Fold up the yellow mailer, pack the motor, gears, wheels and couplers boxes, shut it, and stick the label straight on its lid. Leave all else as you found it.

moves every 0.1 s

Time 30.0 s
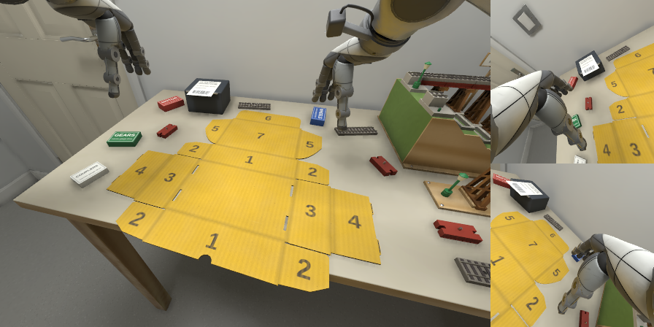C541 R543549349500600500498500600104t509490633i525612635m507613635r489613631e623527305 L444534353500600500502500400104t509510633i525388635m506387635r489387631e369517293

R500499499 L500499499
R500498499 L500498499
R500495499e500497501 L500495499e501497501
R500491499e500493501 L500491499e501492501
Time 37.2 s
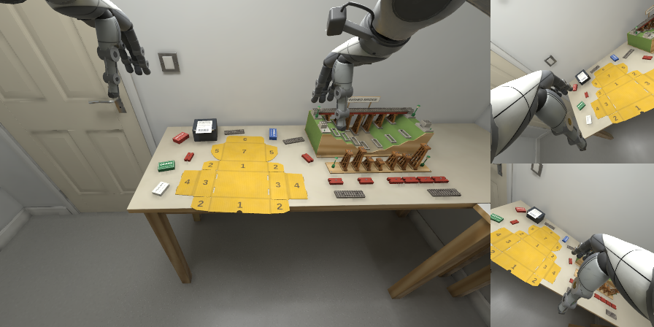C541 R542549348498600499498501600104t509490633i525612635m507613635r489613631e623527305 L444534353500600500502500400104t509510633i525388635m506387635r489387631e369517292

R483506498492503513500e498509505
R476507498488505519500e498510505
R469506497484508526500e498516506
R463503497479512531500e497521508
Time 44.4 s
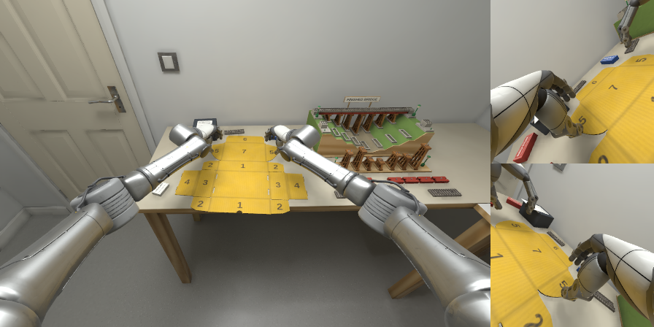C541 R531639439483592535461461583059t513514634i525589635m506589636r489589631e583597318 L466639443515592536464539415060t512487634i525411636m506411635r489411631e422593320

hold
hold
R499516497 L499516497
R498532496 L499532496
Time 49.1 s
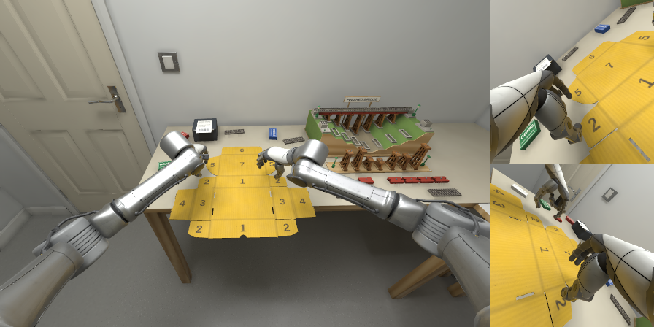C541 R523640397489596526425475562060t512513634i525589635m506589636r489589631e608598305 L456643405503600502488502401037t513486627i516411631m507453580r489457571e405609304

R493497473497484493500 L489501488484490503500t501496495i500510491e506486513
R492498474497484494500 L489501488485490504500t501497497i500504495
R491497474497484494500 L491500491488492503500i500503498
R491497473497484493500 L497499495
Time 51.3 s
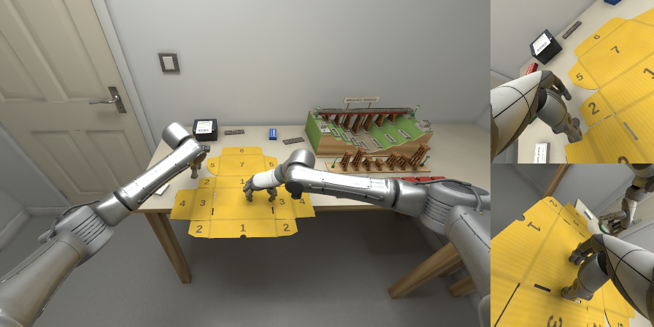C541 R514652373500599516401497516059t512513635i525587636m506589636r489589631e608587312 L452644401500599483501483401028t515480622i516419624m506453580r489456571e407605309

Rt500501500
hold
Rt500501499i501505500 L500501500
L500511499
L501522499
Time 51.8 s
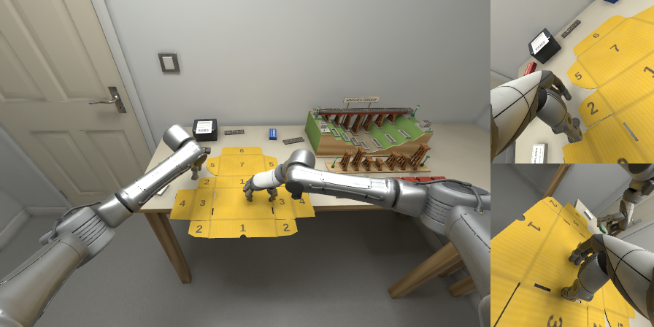C541 R514652373499599516401497515059t512513634i525588635m506589636r489589631e608587312 L452648401500599483501483401028t515480622i516419624m506453580r489456571e407606309

R501507499 L501521499
L500515499
Ri500505500 L499509499
L500505498
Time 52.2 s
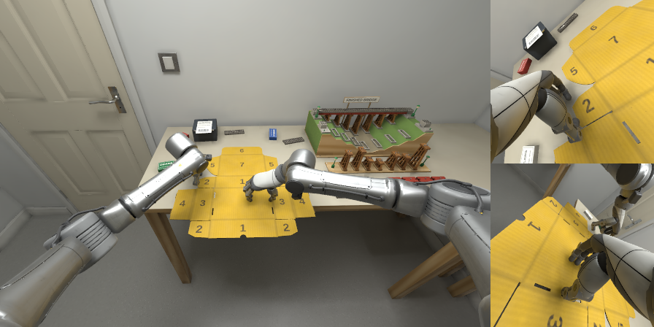C541 R514652373499599516401497515059t512513634i525588635m506589636r489589631e608587312 L452654401500598483501483402028t515480622i516419624m506453580r489456571e409608307

L502502495
L504501492500499500500
Ri500505501 L504500490
Rt500501501 L504498491
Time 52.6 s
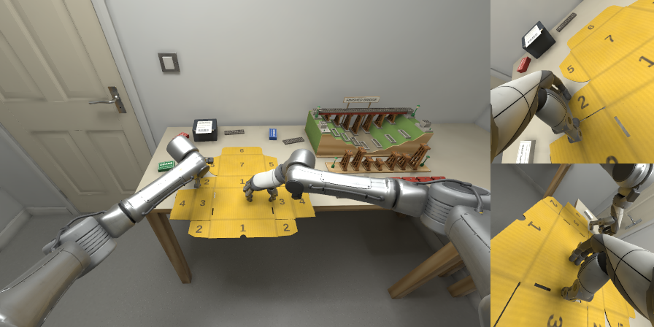C541 R514652373499599516401497515059t512513634i525588635m506589636r489589631e608587312 L454654397500599483502483401029t515480622i516417624m506453580r489456571e408610305

L502494495
L503490497
Ri501506500 L504488498i501506499
L506487499
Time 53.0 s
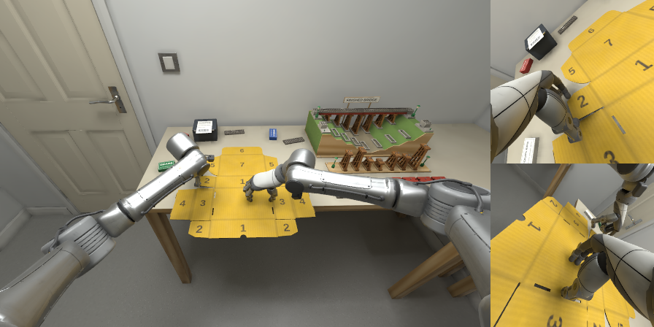C541 R514652373500599516401497515059t512513634i525588635m506589636r489589631e609586312 L455650396500599483502483401030t515480622i516414624m506453580r489456571e408610305

Ri501507500 L507486500i501508498
L508487500
L509489500i500499500
Rt500499500 L510490499
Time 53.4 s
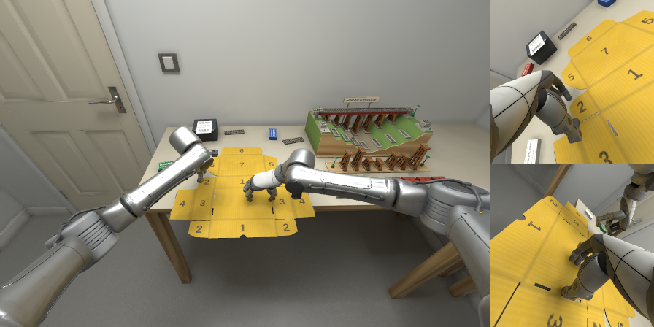C541 R514652373500599516401498515059t513514634i525589635m506589636r489589631e608586312 L459645396500599483502483402027t515480622i517420623m506453580r489456571e409608308

Rt500499499 L511491498
L513492498
L514495497e507497506
L515499495
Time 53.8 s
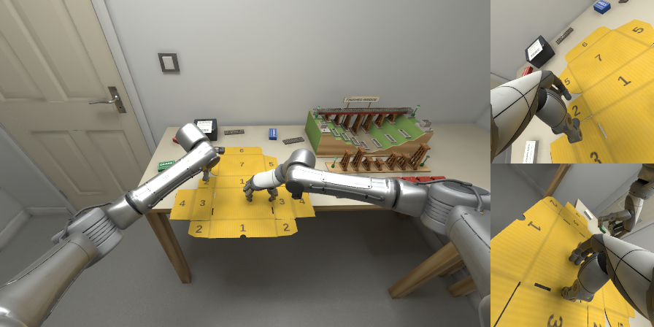C541 R514652373499599516401497515059t513513633i525589635m506589636r489589631e608586312 L465642395500599483502483402028t515480622i517419623m506453580r489456571e412607309

Ri500506501 L519503494
L524506494
Rt500499501 L525512494
L524517495
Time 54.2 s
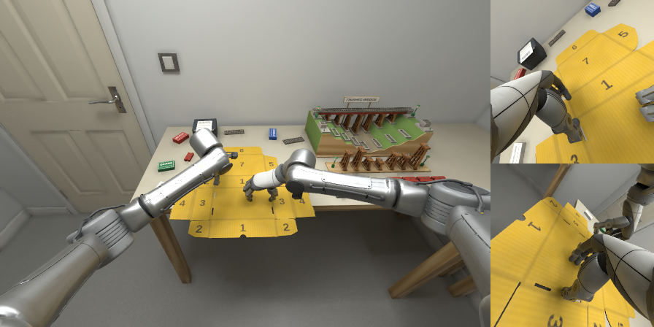C541 R514652373499599516401497515059t513513634i525588636m506589636r489589631e608586312 L474645393500598483502483402028t515480622i517419623m506453580r489456571e418609310

L517518497
Ri501507500 L511517498
L505511499
hold
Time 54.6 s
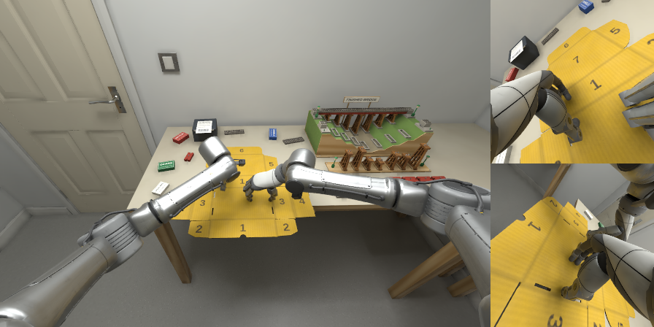C541 R514652373500599516401497515059t513514634i525588636m506589636r489589631e608586312 L480652392500598483502483402028t515480622i517419623m506453580r489456571e422612309

Rt500498500
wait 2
L496497500
L484484501
Rt500497500 L470473502
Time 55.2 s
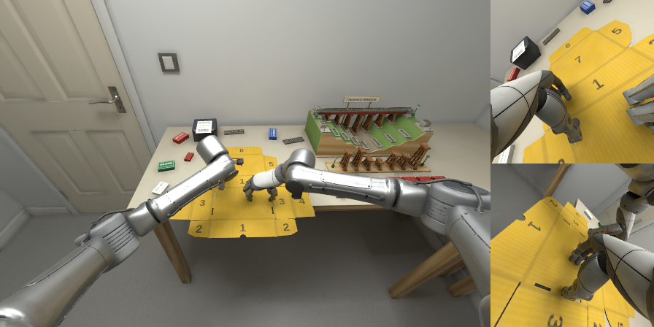C541 R514652373500599516401497515059t513514634i525589636m506589636r489589631e608586312 L477649392500599483502483401028t515480622i517419623m506453580r489456571e420611309

L460475501e471488500
L458480499
L471469497
L486458495
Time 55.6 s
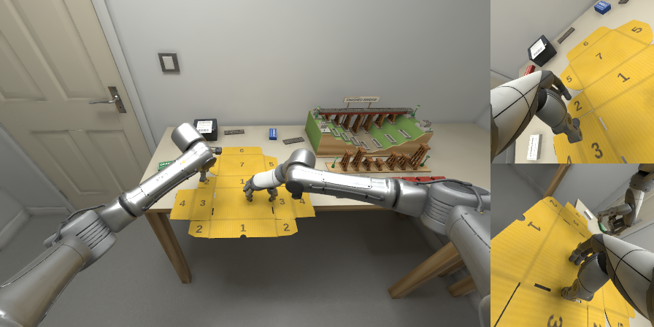C541 R514652373500599516401497515060t512513634i525588635m506589636r489589631e609586312 L462637392501599483502483401028t515480622i517419623m506453580r489456571e408607308

L496470496
Ri501508500 L500490499
hold
hold
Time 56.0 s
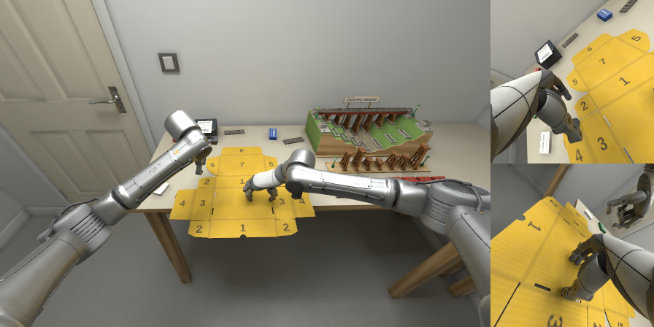C541 R514652373500599516401497515059t512513634i525588635m506589636r489589631e608586312 L460630391500599483502483402028t515480622i517419623m506453580r489456571e407604310

L493515508
L485530517
L482536521
L483536519
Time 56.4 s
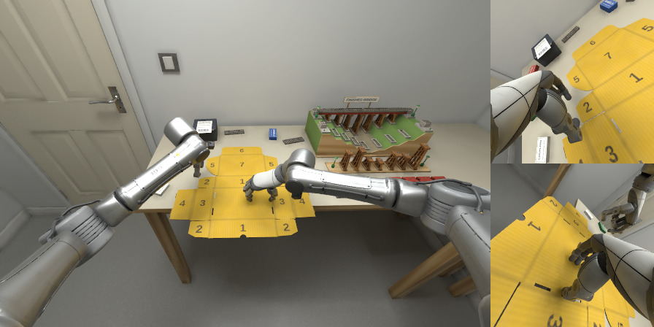C541 R514652373500599516401497515060t512513634i525588635m506589636r489589631e608586312 L456638396500598482502482402028t515480622i517419623m506453580r489456571e407605309

Ri500508500 L489533511
L494529504
L498521500
L500512499
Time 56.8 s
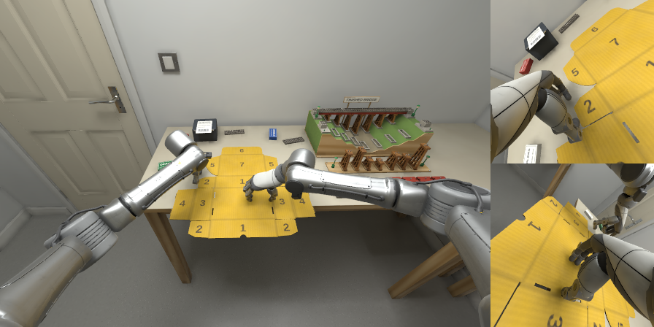C541 R514652373500599516401497515060t512513634i525589635m506589636r489589631e608586312 L452652400500598482502482402028t515480622i517419623m506453580r489456571e409608307

L500507499
Ri501508501 L500506499
hold
hold
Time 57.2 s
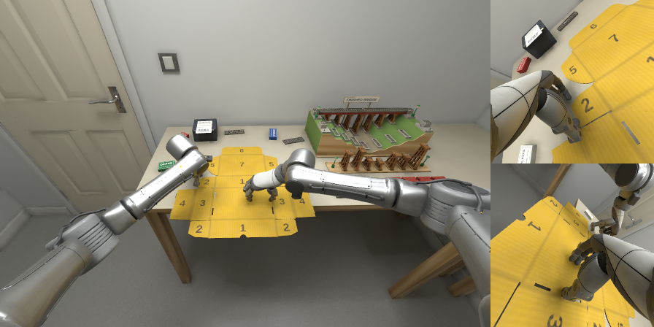C541 R514652373500599516401497515060t512512634i525589635m506589636r489589631e608586312 L453655400500598483502483402028t515480622i517419623m506453580r489456571e409609307

hold
hold
L500502499
Rt500499500 L500503499
hold
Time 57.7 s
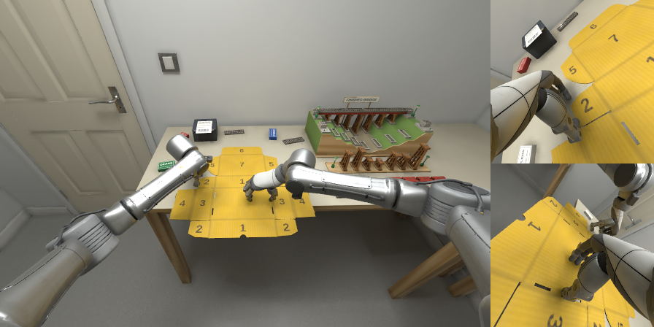C541 R514652373499599516401497515060t512512634i525589636m506589636r489589631e608587312 L453655400500599483502483401028t515480622i517419623m506453580r489456571e409610307

Ri501508500
hold
Li500499501
L500502498
L501502496i500499502
Rt500499500 L502502494
Rt500500499 L502502493
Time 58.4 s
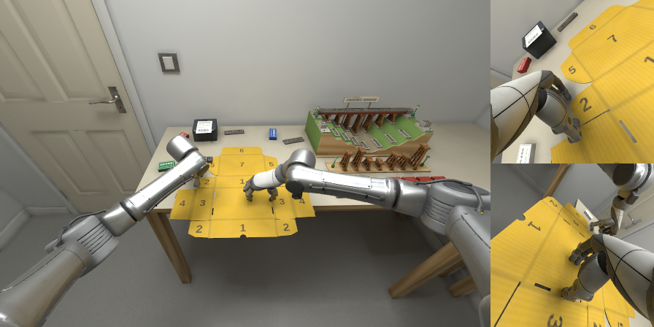C541 R514652373499599516401497515060t512512634i525589636m506589636r489589631e608587312 L453655399500599484502484401028t515480622i516418623m506453580r489456571e409610306

Rt500501500 L502503493i500500501
L502503493e498500499
Ri501508500 L502502493
L502499495
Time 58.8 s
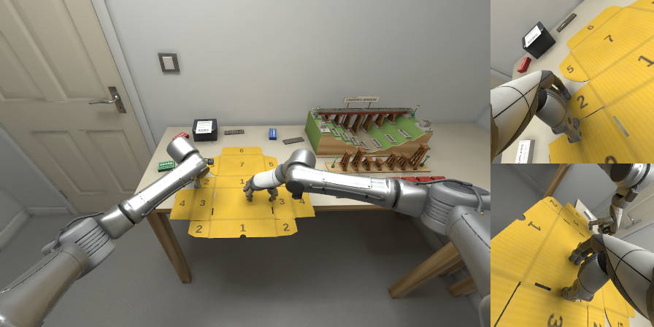C541 R514652373499599516401497515060t512513634i525589635m506589636r489589631e608587312 L454654397500599484502484401029t515480622i516416624m506453580r489456571e408611305

L502496496i500503500
L502493498i501505499
L502490499i501507499
L504488499i501508498
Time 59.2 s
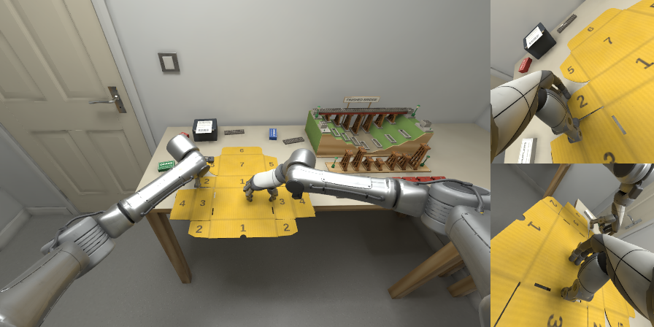C541 R514652373499599516401497515060t512512634i525589635m506589636r489589631e609586312 L455652396500599483502483401030t515480622i516414625m506453580r489456571e408610305

L506487499i501509498
Ri500508500 L505491499i502510498
Li502510497
Li502511497
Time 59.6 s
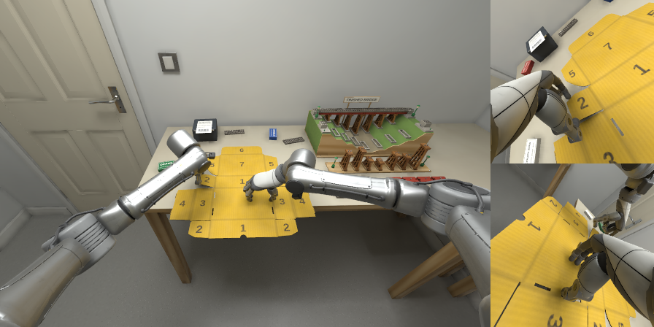C541 R514652373500599516401497515060t512512634i525589635m506589636r489589631e609586312 L456648397500599483502483401030t515480622i516415624m506453580r489456571e408609306

hold
Rt500502501 Li502511498
Rt500502500 L503499497
L506495497i502511498
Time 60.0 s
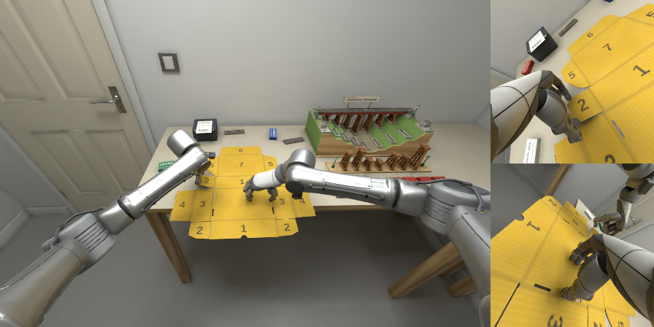C541 R514652373500599516401497515061t512512634i525590635m506589636r489589631e609586312 L456648397500599483502483401028t515480622i517420623m506453580r489456571e408609306

L508490498i500499500
Ri500505500 L512488499i499494501
L514490498i498493502
Rt500502500i500504500 L515494497i499495501
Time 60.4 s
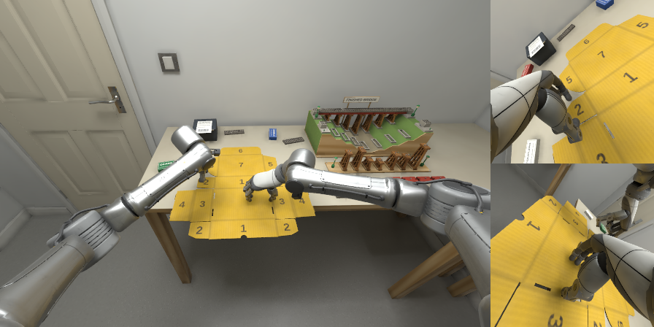C541 R514652373500599516401497515061t512513634i525591635m506589636r489589631e608586312 L461644396500599483502483402027t515480622i517421623m507453580r489456571e410608308

Ri500503500 L516497496
L519501495
Ri500502501 L523505494
L526511494
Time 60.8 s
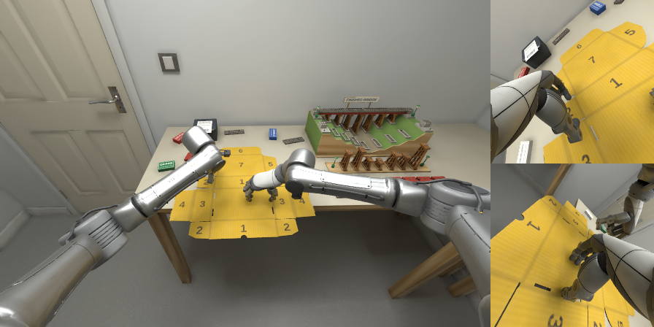C541 R514652373500599516401498515061t512513634i525591635m506589636r489589631e608586312 L470644393500599483502483402028t515480622i517419623m507453580r489456571e415609309

Ri500502501 L527516494
Ri500502501 L520519496
L512518498
Ri500501500 L506512499
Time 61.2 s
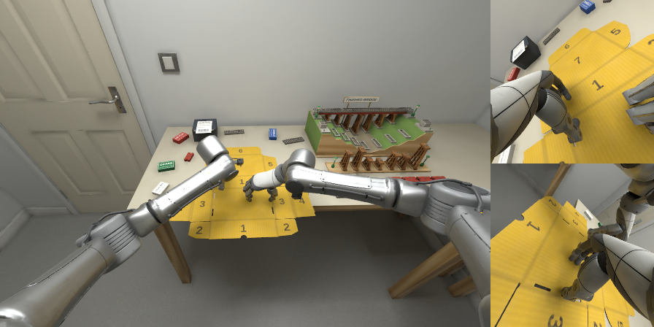C541 R514652373499599516401497515060t512513634i525590636m506589636r489589631e608586312 L479652392500598482502482402028t515480622i517419623m507453580r489456571e422612309

hold
Ri500501500
hold
hold
